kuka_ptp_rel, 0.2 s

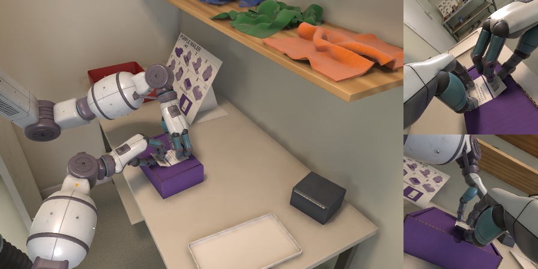R joints 14 19 -58 117 -60 -56 74, 501 112 103, 69 17 -71, 71 5 70, 14, tips 22 38 153, 29 72 154, 6 72 154. L joints 30 24 -18 104 61 -91 -55, 581 122 96, 4 1 -100, -9 100 0, 30, tips 22 -33 153, 30 -83 155, 6 -83 155. Torso joints 549. Base. Camera 264 -706 779, 36 73 -58, 89 -45 -1

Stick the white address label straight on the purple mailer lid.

R: PTP_REL {A1 -0.04, A2 -0.01, A3 -0.01, A4 -0.01, A5 -0.16, A6 0.01, A7 0.08}
R: GRIP(40.8)
R: SET_thumb({thumb_x 0.2, thumb_y -9.7, thumb_z 0.0})
R: SET_index({index_x 0.0, index_y 6.0, index_z 0.6})
R: SET_middle({middle_x 0.0, middle_y 6.2, middle_z 0.5})
L: GRIP(30.5)
L: SET_index({index_x -0.6, index_y -1.0, index_z 0.2})
